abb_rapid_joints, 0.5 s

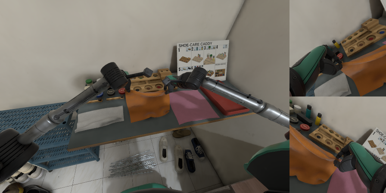R joints 34 63 -39 120 38 -61 52, 508 -229 125, 17 11 -98, 99 0 17, 0, tips 16 41 122, 16 56 124, 7 45 63, -10 43 56, -22 42 51. L joints 57 20 -61 109 18 -89 66, 512 -26 173, 20 -10 -97, -98 1 -20, 0, tips 17 -39 124, 19 -53 125, 7 -45 63, -10 -43 56, -22 -42 51. Torso joints 345. Base. Head -12 42. Camera 98 -18 516, 70 -16 -70, -21 -98 1
T_ROB_R: MoveAbsJ [33.8,63.0,-38.7,119.9,37.7,-61.0,51.5], vmax, fine, tool0;
T_ROB_R: g_MoveTo 0.0;
T_ROB_R: Set_thumb [16.1,40.5,122.4];
T_ROB_R: Set_index [16.2,56.2,124.0];
T_ROB_R: Set_middle [6.6,44.7,63.0];
T_ROB_R: Set_ring [-10.1,43.1,56.2];
T_ROB_R: Set_little [-22.2,41.7,50.9];
T_ROB_L: MoveAbsJ [57.0,20.4,-60.6,108.7,17.7,-89.2,65.8], vmax, fine, tool0;
T_ROB_L: g_MoveTo 0.0;
T_ROB_L: Set_thumb [17.2,-39.1,123.7];
T_ROB_L: Set_index [18.9,-52.5,124.9];
T_ROB_L: Set_middle [6.5,-44.7,63.0];
T_ROB_L: Set_ring [-10.2,-42.5,55.9];
T_ROB_L: Set_little [-21.7,-41.7,51.1];
Set_torso [344.7];
Set_base [0.0,0.0,0.0];
Set_head [-12.1,41.9];

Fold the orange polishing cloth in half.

T_ROB_R: MoveAbsJ [34.3,56.9,-41.2,111.0,33.5,-56.1,48.5], vmax, fine, tool0;
T_ROB_R: Set_thumb [16.5,51.4,118.4];
T_ROB_R: Set_index [17.9,44.2,119.0];
T_ROB_R: Set_middle [6.5,44.0,63.7];
T_ROB_R: Set_ring [-10.2,42.6,56.6];
T_ROB_R: Set_little [-21.8,42.0,51.2];
T_ROB_L: MoveAbsJ [56.0,19.1,-61.4,100.0,16.0,-81.2,64.3], vmax, fine, tool0;
T_ROB_L: Set_thumb [16.6,-53.7,118.0];
T_ROB_L: Set_index [19.0,-38.9,119.0];
T_ROB_L: Set_middle [6.5,-44.5,63.2];
T_ROB_L: Set_ring [-10.6,-42.0,55.9];
T_ROB_L: Set_little [-21.1,-41.2,51.4];
Set_base [0.0,-0.1,0.0];
Set_head [-12.2,41.9];
